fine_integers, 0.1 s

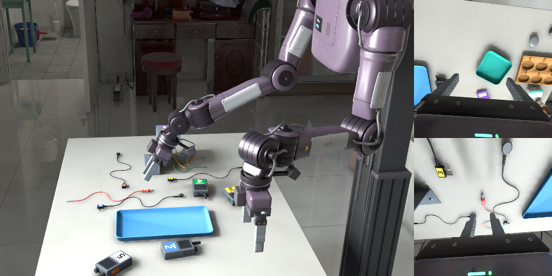R 632 -136 66, 50 1 -87, -1 100 0, 32. L 412 415 191, 0 0 -100, 0 100 0, 110. Base. Camera 682 1420 871, -14 -91 -40, -99 14 2
63226,-13639,6627,-72,26167,58,3169,41172,41458,19091,0,-31394,21,11000,0,0,0

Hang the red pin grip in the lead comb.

63134,-13607,4945,40,26175,16,2569,41130,41454,19096,1,-31405,9,11000,-21,-16,-1
